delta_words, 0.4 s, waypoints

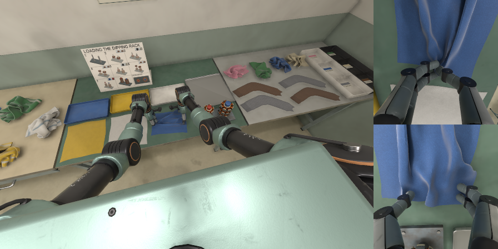R -33 748 477, -5 100 -2, -24 0 97, 83, tips 0 -51 145, 12 50 147, -12 49 147. L -223 744 430, 7 100 2, 24 0 -97, 0, tips 0 8 144, 12 -1 146, -12 -1 145. Base. Camera 769, 0 88 48, 100 0 0

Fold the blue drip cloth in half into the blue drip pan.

R up 1 near 2 tipnear 2 tipright 1 close 18t500511500i500490500m500489500 L down 1t500469479i500524486m500523486 B500500500
